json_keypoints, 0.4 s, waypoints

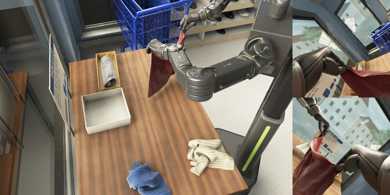R 473 -74 1164, 44 32 -84, 67 51 55, 0, tips 10 32 106, 15 41 105, 3 41 107, -11 38 102, -23 39 92. L 554 156 1165, 52 -25 -82, -74 34 -58, 0, tips 12 -34 104, 17 -40 105, 2 -39 106, -11 -38 103, -24 -40 92. Base. Camera 128 1064 1906, 31 -60 -74, -90 -43 -3
{"right": {"points": [420.4, -112.8, 1264.9, 466.5, -79.2, 1158.9, 479.8, -69.1, 1169.8], "thumb": [10.1, 31.8, 106.0], "index": [15.2, 41.3, 105.0], "middle": [2.8, 40.6, 106.7], "ring": [-10.6, 37.8, 101.8], "little": [-22.7, 39.3, 91.8]}, "left": {"points": [492.2, 186.3, 1262.7, 547.1, 159.8, 1158.8, 561.9, 153.0, 1170.4], "thumb": [12.3, -34.4, 104.2], "index": [17.3, -40.4, 104.9], "middle": [1.9, -39.0, 106.1], "ring": [-10.5, -38.1, 102.5], "little": [-23.5, -39.9, 91.9]}, "base": [0.0, 0.0, 0.000]}

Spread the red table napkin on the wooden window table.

{"right": {"points": [424.9, -101.0, 1262.1, 466.3, -64.6, 1155.1, 478.8, -53.2, 1165.7], "thumb": [14.8, 58.2, 95.9], "index": [16.5, 28.9, 100.1], "middle": [4.0, 32.8, 102.6], "ring": [-10.5, 37.7, 101.7]}, "left": {"points": [545.3, 188.4, 1262.7, 600.7, 163.1, 1158.9, 615.7, 156.6, 1170.4], "thumb": [15.0, -52.3, 96.4], "index": [16.5, -31.1, 100.5], "middle": [3.6, -32.4, 102.4], "ring": [-10.5, -38.4, 102.1], "little": [-23.3, -40.3, 91.9]}, "base": [-0.1, 0.0, 0.000]}
